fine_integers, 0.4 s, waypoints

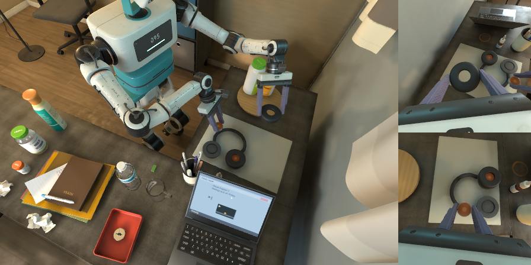R 497 15 94, 39 6 -92, 14 -99 -1, 43. L 663 147 211, 41 -40 -82, -71 -71 0, 91. Base. Camera 759 -502 955, -31 42 -85, 78 63 3
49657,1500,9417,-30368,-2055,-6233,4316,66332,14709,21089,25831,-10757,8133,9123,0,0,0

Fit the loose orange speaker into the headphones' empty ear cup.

53046,-6992,8998,-30991,4545,-6340,4013,66331,14716,21081,25846,-10756,8156,8126,-2,2,0
